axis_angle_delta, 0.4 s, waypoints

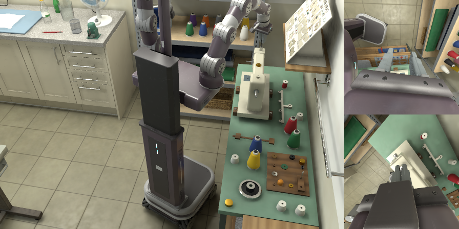R 582 -240 342, 23 -3 -97, -13 -99 0, 7. L 297 250 425, 14 4 -99, 97 21 14, 44. Base. Camera -1203 -873 1418, 59 45 -67, 57 -82 -4

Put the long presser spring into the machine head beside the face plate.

right position: 0.0 0.0 -0.5; rotation: 0.77 -0.63 0.09 0.1; gripper: 0.0
left position: 0.0 0.0 0.0
base: 0.0 0.0 0.0
